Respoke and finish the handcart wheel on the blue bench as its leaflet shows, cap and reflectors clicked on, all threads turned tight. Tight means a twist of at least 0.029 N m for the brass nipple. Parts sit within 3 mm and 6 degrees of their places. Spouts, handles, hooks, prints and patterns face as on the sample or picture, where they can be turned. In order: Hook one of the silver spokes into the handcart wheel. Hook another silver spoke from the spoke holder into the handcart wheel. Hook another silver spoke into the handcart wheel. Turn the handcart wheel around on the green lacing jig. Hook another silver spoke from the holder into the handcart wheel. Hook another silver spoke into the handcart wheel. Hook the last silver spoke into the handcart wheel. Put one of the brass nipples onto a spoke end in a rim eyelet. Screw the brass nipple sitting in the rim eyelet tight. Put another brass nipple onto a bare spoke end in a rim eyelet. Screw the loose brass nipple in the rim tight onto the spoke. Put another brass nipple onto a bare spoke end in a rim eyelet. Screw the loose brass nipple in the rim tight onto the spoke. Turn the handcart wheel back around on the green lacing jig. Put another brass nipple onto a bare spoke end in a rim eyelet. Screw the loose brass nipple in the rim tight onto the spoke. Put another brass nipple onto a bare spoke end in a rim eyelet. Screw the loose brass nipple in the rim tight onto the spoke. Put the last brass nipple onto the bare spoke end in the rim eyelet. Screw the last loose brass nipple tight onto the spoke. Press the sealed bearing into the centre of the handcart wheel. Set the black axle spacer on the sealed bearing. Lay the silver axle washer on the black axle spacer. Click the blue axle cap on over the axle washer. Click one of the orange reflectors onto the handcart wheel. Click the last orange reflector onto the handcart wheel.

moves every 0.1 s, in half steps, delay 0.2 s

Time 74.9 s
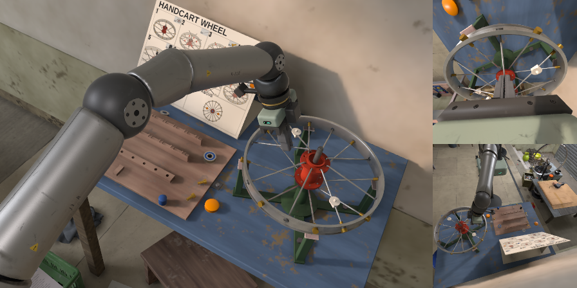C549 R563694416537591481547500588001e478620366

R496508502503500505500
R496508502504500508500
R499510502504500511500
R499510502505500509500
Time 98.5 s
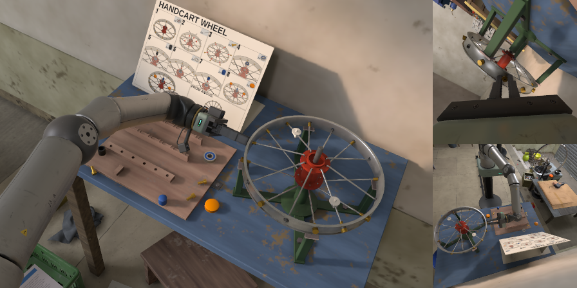C549 R542703427588500453536565567012e450663384

R501500498499500502507
hold
hold
hold
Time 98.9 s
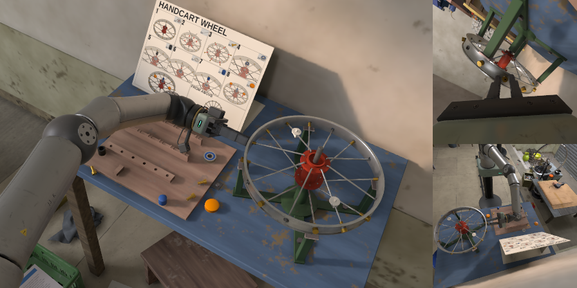C549 R542703426588500453536564568019e450663384

R499500502499500502500
R496500502486500507500
R496500502469500516500
R499500502441500531500
R500500500416500542500
R500500500408500546500
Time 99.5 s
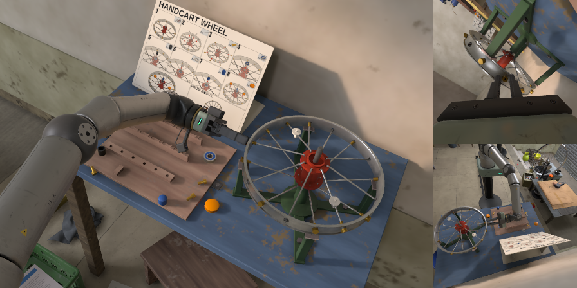C549 R542703427588500453531574560019e450662384

R500500500407500548500
R500500500407500548500
R500500500407500548500
R500502500407500548500
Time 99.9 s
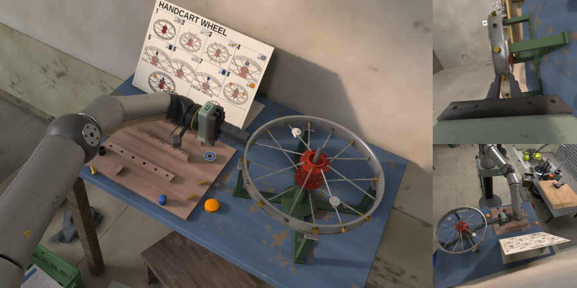C549 R542703427588501453499600499019e451662384

R500500500407500548500
R500500500407500548500
R500500500405500549500
R500500500405500549500
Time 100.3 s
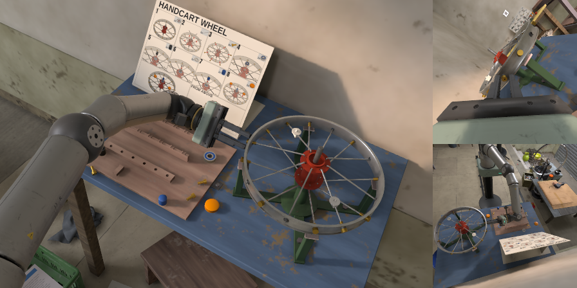C549 R541703427588500453465568436019e453661383

R500500500407500548500
R500500500407498548500
R500500500407498548500
R500498500407500548500
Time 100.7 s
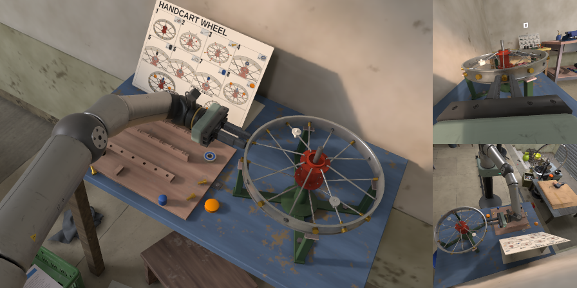C549 R541703427588500452452494412019e455661383

R500500500407500548500
R500500500415500544500
R500500500426500537500
R503502500443500528500
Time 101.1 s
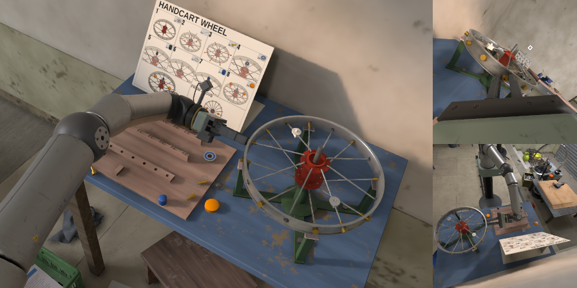C549 R541703427588500453470424443019e455659383

R504500498461500520500
R504500498480500512500
hold
hold
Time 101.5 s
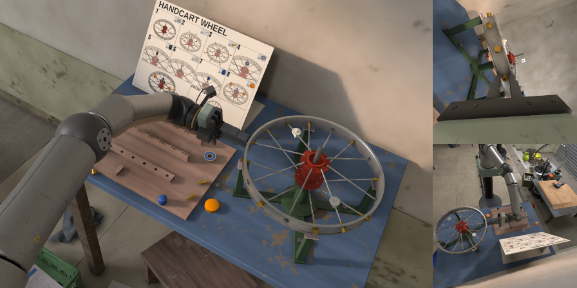C549 R542703426588500453490402482019e456660382

R500500500501500498491
hold
R500502500500500500500
hold
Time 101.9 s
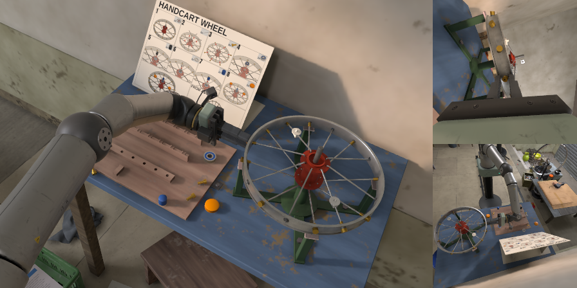C549 R542703426588500453492402485012e457659382

R500502500504500498500
R500502500520500491500e506498499
R500502500542500480500
R500502500566500466500
R500500500585500456500
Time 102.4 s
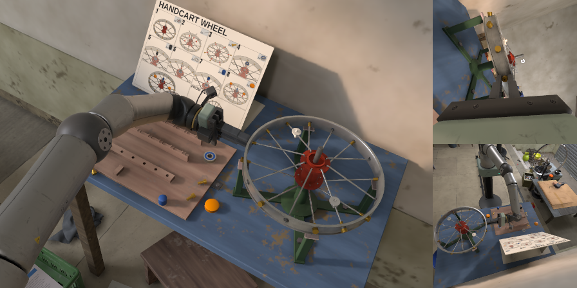C549 R542703426588500453488403478012e457659382

R500500500593500452500
R500500500593500452500
R500500500593500452500
R500500500593500452500
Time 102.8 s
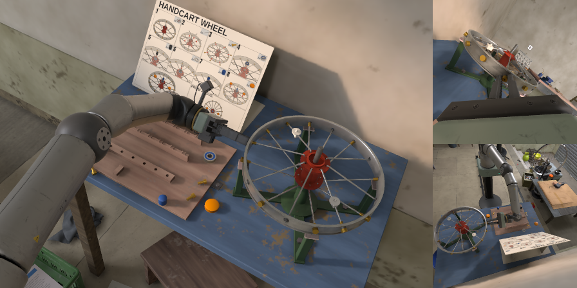C549 R542703426588500453462440430012e456660383

R500500500593500452500
R500500500593500452500
R500500500593500452500
R500500500593500452500
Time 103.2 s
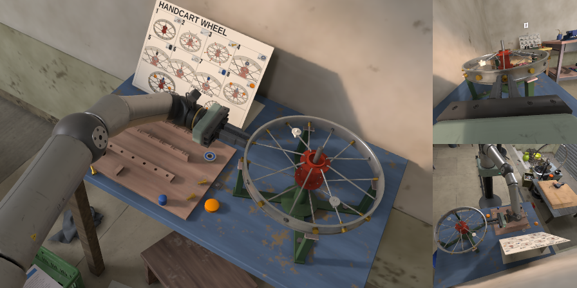C549 R542703427588500453454515413012e454660383

R501500498595502451500
R500500497596502452500
R500500497593500452500
R500500497593500452500e502498501
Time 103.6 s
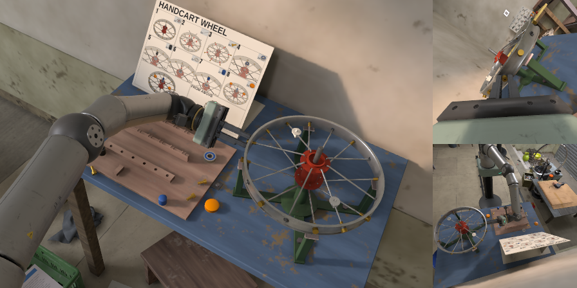C549 R542703427588500453473582450012e453662383

R501500498595502454500
R501500498592502454500
R501502498581500458500
R501502498569500466500
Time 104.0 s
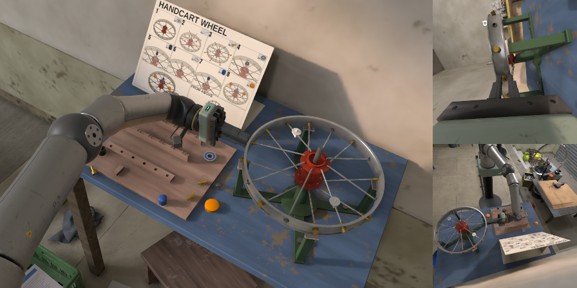C549 R542703427588500453509598518012e452661383

R501502498550500477500
R501502498534500484500
R501502498518500491500
hold
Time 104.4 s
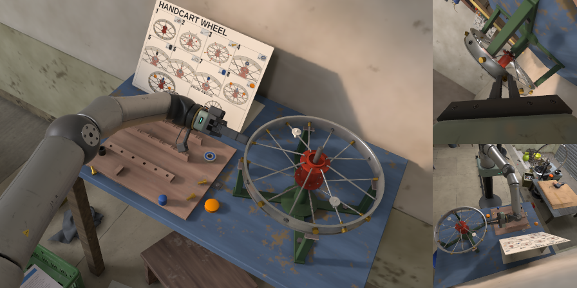C549 R542703427588500453533571563012e451662384

hold
R501502498499500502507
hold
hold
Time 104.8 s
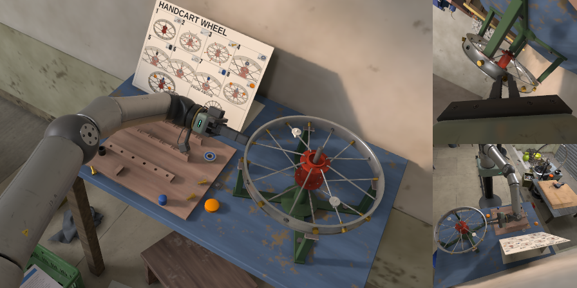C549 R542703427588500453536564568012e450663384

hold
R499500502497500503500
R497500503485500509500
R496498502469500516500
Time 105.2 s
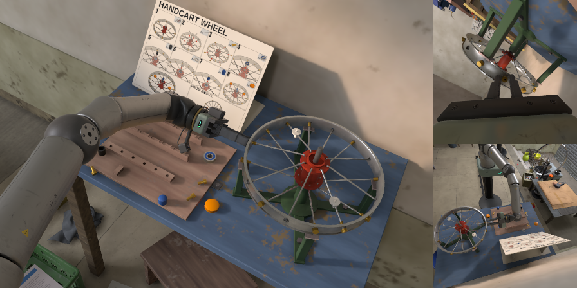C549 R542703426588500453536564568019e450662384

R497500500442500530500
R499500502417500541500
R500500500408500546500
R501500498407500548500
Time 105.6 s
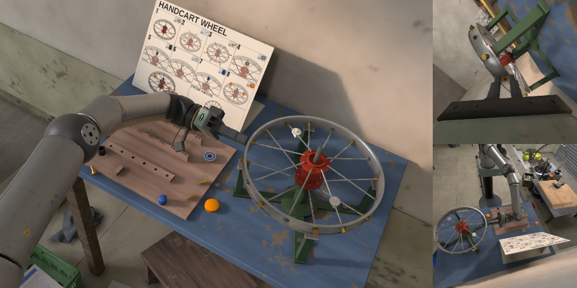C549 R541703427588500453522588542019e451662384

R500498500407500548500
R500500500405500549500
R500502500405500549500
R500500500407500548500
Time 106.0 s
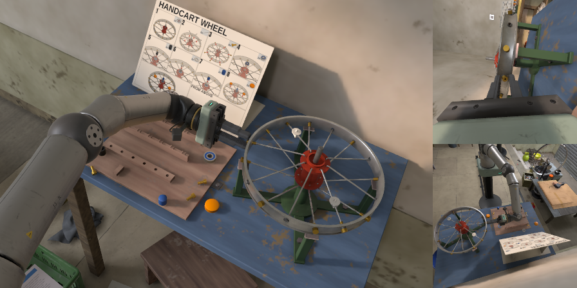C549 R541703427588500453485595473019e452661383

R500500500407500548500
R500498500407500548500
R500500500407500548500
R502500501407500548500
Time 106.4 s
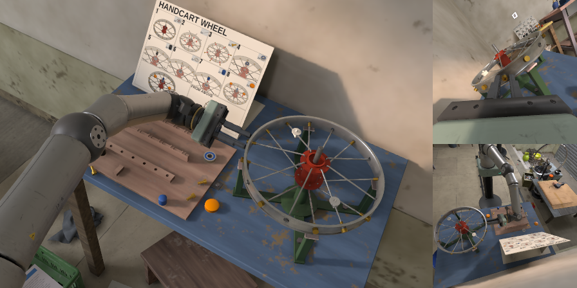C549 R541703427588500453457543421019e454660383

R500500500405500549500
R500500500407500548500
R500500500407498548500
R500500500408500549500
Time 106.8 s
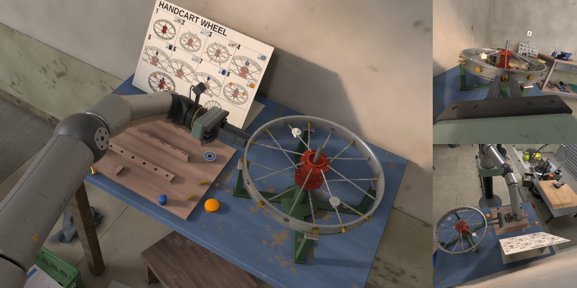C549 R541703427588500452456464418019e455660383

R500500500415500544500
R501502498426500537500
R503500500443500528500
R503500500462500521500
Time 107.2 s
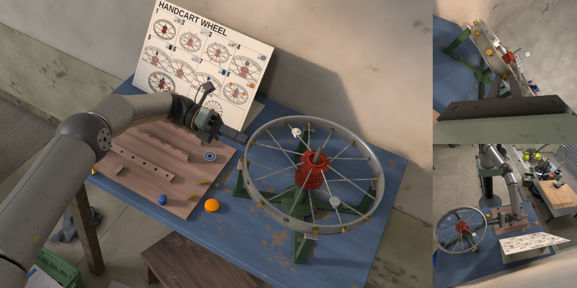C549 R542703427588500453479410461019e456660382

R501500498480500512500
hold
hold
hold
